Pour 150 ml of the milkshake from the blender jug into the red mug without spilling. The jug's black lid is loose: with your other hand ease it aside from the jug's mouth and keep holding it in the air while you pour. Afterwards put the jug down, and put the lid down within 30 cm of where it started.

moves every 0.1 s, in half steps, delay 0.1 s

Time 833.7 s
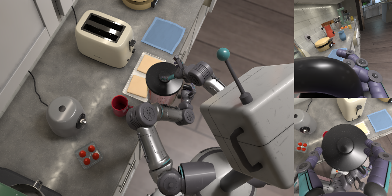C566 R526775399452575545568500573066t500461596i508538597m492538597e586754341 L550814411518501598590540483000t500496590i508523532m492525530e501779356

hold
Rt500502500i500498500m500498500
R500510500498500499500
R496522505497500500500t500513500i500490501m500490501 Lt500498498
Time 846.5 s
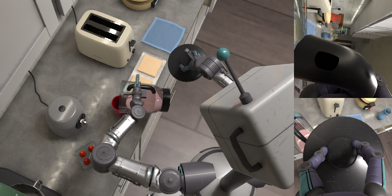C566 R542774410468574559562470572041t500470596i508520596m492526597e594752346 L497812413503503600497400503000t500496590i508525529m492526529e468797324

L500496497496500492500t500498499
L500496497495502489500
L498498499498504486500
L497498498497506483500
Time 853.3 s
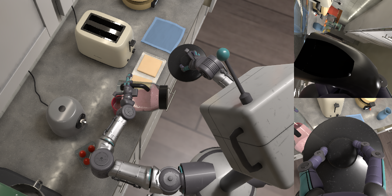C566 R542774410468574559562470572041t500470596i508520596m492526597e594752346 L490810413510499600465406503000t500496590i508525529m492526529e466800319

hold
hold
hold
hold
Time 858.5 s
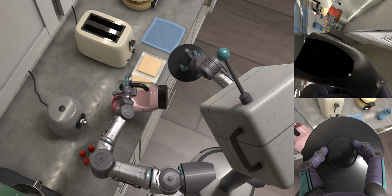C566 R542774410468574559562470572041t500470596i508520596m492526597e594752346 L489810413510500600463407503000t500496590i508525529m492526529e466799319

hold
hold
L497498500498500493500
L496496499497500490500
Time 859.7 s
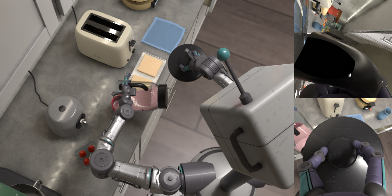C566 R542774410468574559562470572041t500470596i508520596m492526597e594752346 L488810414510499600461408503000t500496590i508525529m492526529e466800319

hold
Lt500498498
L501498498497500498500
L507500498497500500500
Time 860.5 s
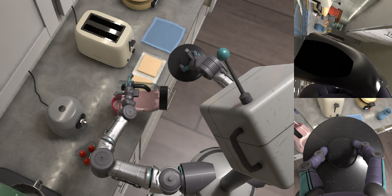C566 R542774410468574559562470572041t500470596i508520596m492526597e594752346 L492811413510500600474403502000t500495589i508525529m492526529e467799320

L540506497500502530500t500499500
L540504497499500532500
L538504496499500532500
L534504495499500529500
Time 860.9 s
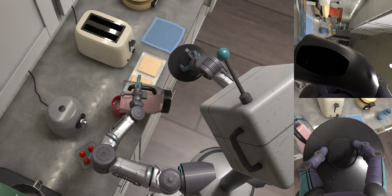C566 R542774410468574559562470572041t500470596i508520596m492526596e594752346 L501813413510500600500400500000t500496589i508525529m492526529e468798324

L528502496498500526500
L522500497499500522500t500499500
L520500497498502516500i500467484
L517498497498502513500
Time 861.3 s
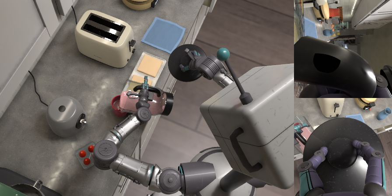C566 R542774410468574559562470572041t500470596i508520597m492526596e594752346 L506814412510501599518402499000t500496590i508525529m492526529e469798327

L514498498499500514500
L514498498498500516500
L515498496498500516500
L515498496498500516500
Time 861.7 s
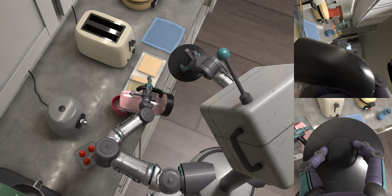C566 R542774410468574559562470572041t500470596i508520597m492526596e594752346 L509814412510501599530405497000t500496590i508525529m492526529e470797329

L517498497498500516500
L516496499498500516500
L514494498499498519500
L514492498499498519500
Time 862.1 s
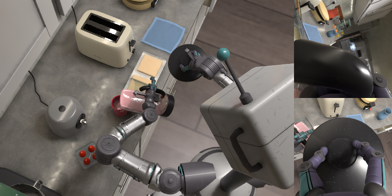C566 R542774410468574559562470572041t500470596i508520597m492526596e594752346 L512814412510501600542410497000t500496590i508525529m492526529e471796331

L514490498499500519500
L514492498497500520500
L514492495499498522500
L512492497500498520500
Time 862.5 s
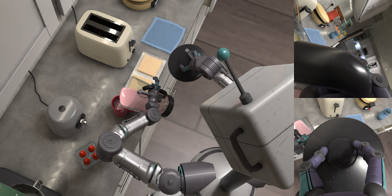C566 R542774410468574559562470572041t500470596i508520596m492526596e594752346 L515813411509501600556417496000t500495590i508525529m492526529e472794333

L514492498499500522500
L514492498499500522500
L515494496499498522500
L515496496499498524500
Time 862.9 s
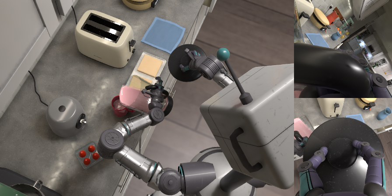C566 R542774410468574559562470572041t500470596i508520597m492526596e594752346 L518812411508500600568427495000t500495590i508525529m492526528e474792336

L514496498500500527500
L514498498500500527500
L515498496500498527500
L515498496499498524500
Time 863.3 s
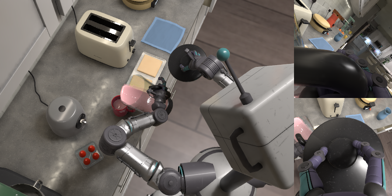C566 R542774410468574559562470572041t500470596i508520596m492526596e594752346 L521812411507499600581441494000t500495590i508525529m492526528e476790338

L514498498499500522500
L511498498499500519500
L506496499499500514500
L504496498
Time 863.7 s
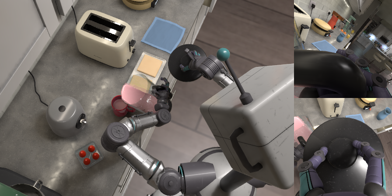C566 R542774410468574559562470572041t500470596i508520597m492526596e594752346 L523812411507499600587452494000t500496590i508525529m492526527e478789340

Lt500500499
hold
hold
hold
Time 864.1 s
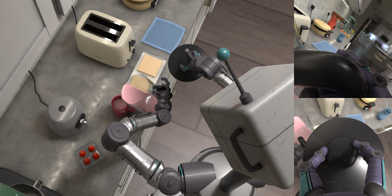C566 R542774410468574559562470572041t500470596i508520597m492526596e594752346 L523812410507498600587452493000t500496589i508525529m492526527e478789341

Lt500499500
hold
hold
Lt500499500
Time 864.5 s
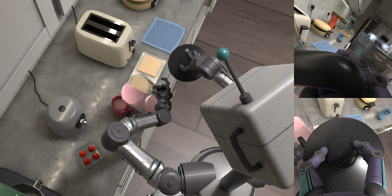C566 R542774410468574559562470572041t500470596i508520596m492526596e594752346 L523812410507498600587452493000t500496590i508525529m492526527e478789341

hold
hold
hold
hold
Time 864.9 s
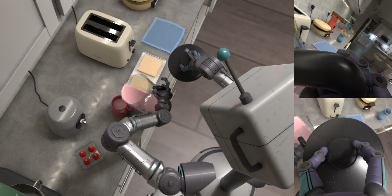C566 R542774410468574559562470572041t500470596i508520597m492526596e594752346 L523812410507498600587452493000t500496590i508525529m492526527e478789341

Lt500498500
hold
hold
hold
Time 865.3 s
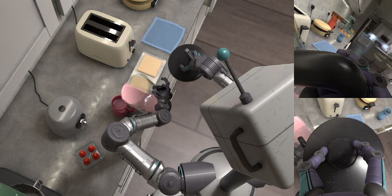C566 R542774410468574559562470572041t500470596i508520597m492526596e594752346 L523812410507498600587452493000t500496590i508525529m492526527e478789341

hold
Lt500499499
hold
hold
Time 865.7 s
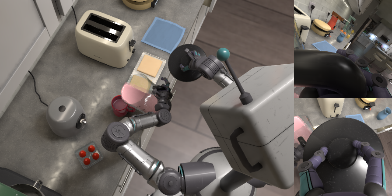C566 R542774410468574559562470572041t500470596i508520597m492526596e594752346 L523812410507498600587452493000t500496590i508525529m492526527e478789341

Lt500498499
hold
hold
Lt500499499
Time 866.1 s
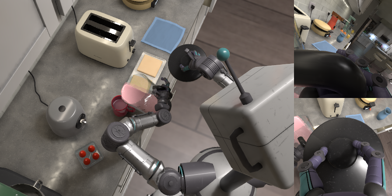C566 R542774410468574559562470572041t500470596i508520597m492526596e594752346 L523812410507498600587452493000t500495590i508525529m492526527e478789341

hold
hold
L506496499497500508500t500499499
L510498500497500510500
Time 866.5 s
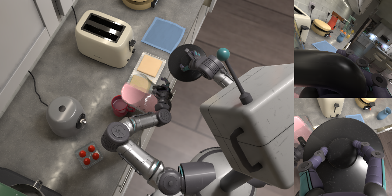C566 R542774410468574559562470572041t500470596i508520597m492526596e594752346 L523812411507499600588453493000t500495589i508525529m492526527e478789341

L516498499499500514500
L520498500499500519500
L527496500499500522500
L530496500501500526500
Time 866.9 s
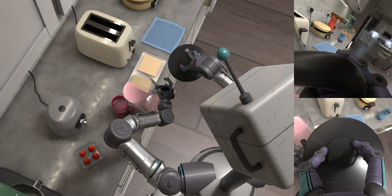C566 R542774410468574559562470572041t500470596i508520597m492526596e594752346 L527812411507498600593463493000t500495589i508525529m492526527e481788344

L534498500502502528500t500499500
L536498502501502533500
L539498501501500533500
L540496500501500533500
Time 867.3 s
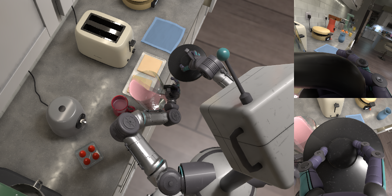C566 R542774410468574559562470572041t500470596i508520597m492526596e594752346 L535813411508496600598483491000t500496590i508525529m492526526e488786350

L540496500501502536500
L539498501501502536500
L539498501502502534500
L537498500501502533500
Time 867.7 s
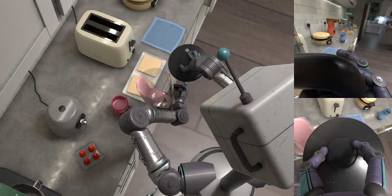C566 R542774410468574559562470572041t500470596i508520597m492526596e594752346 L544813412510495599599506490000t500496590i508525529m492526526e496783355

L533498499500500530500
L527496500500500527500
L523496499499500524500
L520496500500500520500
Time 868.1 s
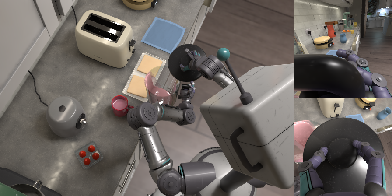C566 R542774410468574559562470572041t500470596i508520597m492526596e594752346 L550813412511495599597522490000t500496590i508525529m492526526e502781357

L514498501500500517500
L508498499498502513500
L504496498
L502496497497500508500
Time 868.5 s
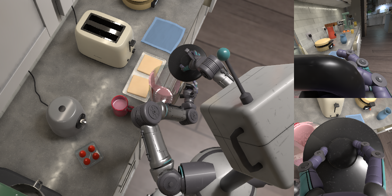C566 R542774410468574559562470572041t500470596i508520597m492526596e594752346 L552813412512494599596527490000t500496590i508525529m492526526e505781358

hold
hold
hold
hold
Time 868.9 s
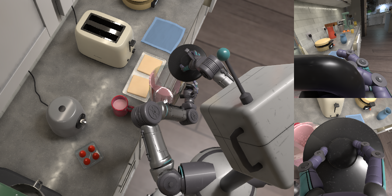C566 R542774410468574559562470572041t500470596i508520597m492526596e594752346 L552813412512495599596528490000t500496590i508525529m492526526e505781358

Lt500498500
hold
hold
Lt500497499
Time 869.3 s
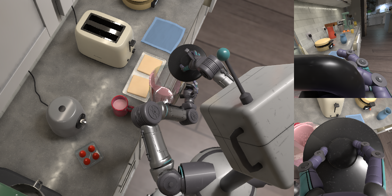C566 R542774410468574559562470572041t500470596i508520597m492526596e594752346 L552813412512495599596528490000t500496591i508525529m492526526e505781358

hold
Lt500497498
R492502494498500506500
R483506490496500512500
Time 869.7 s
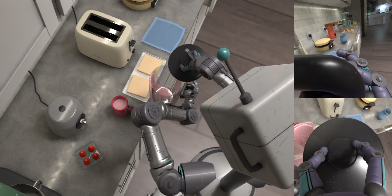C566 R541774410467574558563471572041t500470596i508520597m492526596e594752346 L552813412512495599596528490000t500496590i508525529m492526526e505781358

R470512483493500517500
R460516480492500521500
R454520479491500526500
R452522477490500527500
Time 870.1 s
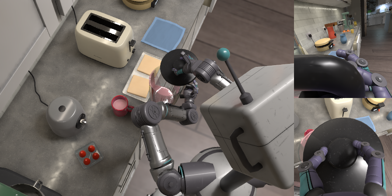C566 R532778406456572554566485574041t500470596i508520597m492526596e592753345 L552813412512495599596528490000t500495590i508525529m492526526e505781358

R457524478489500525500
R466526482493500520500
R481528489496500512500
R494526495
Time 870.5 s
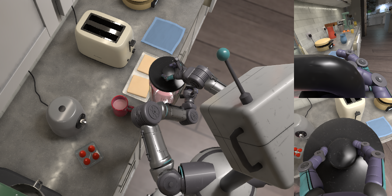C566 R525784403446567550567499574041t500470596i508520597m492526596e591754345 L552813412512495599596528490000t500495590i508525529m492526526e505781358

R498516499
hold
Ri500487497m500481496
hold
